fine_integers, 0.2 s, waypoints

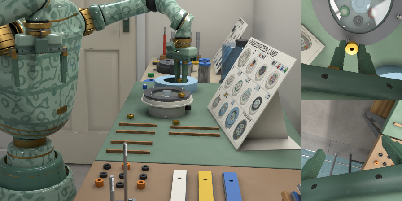R 358 -371 1037, -1 0 -100, 67 75 -1, 110. L 538 213 930, 0 -1 -100, -93 37 0, 23. Base. Camera 1089 -1315 1319, -39 88 -28, 91 40 0
35811,-37133,103733,-11165,-29288,92,11000,53759,21271,93035,17543,-25993,125,2341,0,0,0

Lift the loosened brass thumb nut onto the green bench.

35806,-37094,103747,-11166,-29291,98,11000,50990,22623,93908,11677,-29089,94,1182,-3,7,5
